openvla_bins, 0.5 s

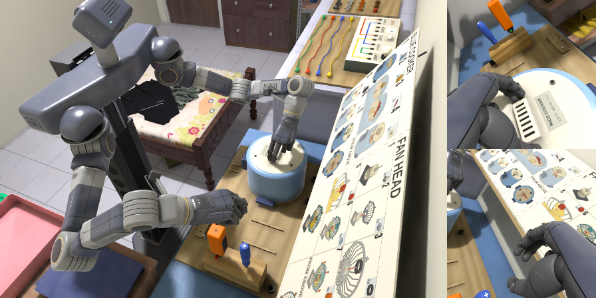R 16 162 754, 42 54 73, 84 -53 -9, 30, tips 15 24 125, 24 70 125, 6 69 125, -10 40 66, -22 39 60. L 190 3 1111, -1 65 76, 43 -68 59, 75, tips 15 -2 124, 24 -92 125, 7 -92 125, -10 -40 63, -21 -39 58. Base. Camera 1003, -10 -70 -71

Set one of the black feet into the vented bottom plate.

128 128 128 128 128 128 81 128 128 128 128 128 128 128 128 128 128 128 128 128 128 128 126 112 111 128 128 128 198 128 128 128 128 128 128 128 128 128 128 128 130 128 128 129 128 128 128
